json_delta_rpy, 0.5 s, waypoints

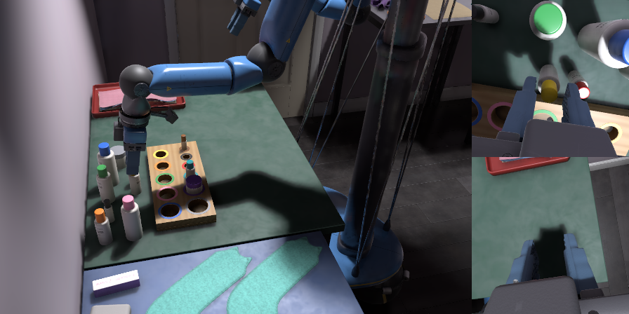R 415 -64 1006, 40 29 -87, 59 -81 0, 30. L 416 575 888, 14 11 -98, 59 -81 0, 31. Base. Camera -150 1286 1565, 30 -74 -60, -92 -38 1

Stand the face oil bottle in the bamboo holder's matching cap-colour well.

{"right": {"position": {"x": 0.1, "y": 0.0, "z": 0.0}}, "left": {"position": {"x": -0.4, "y": 0.0, "z": -9.5}, "rotation": {"roll": 0.1, "pitch": -0.1, "yaw": 0.0}, "grip": 0.30}}
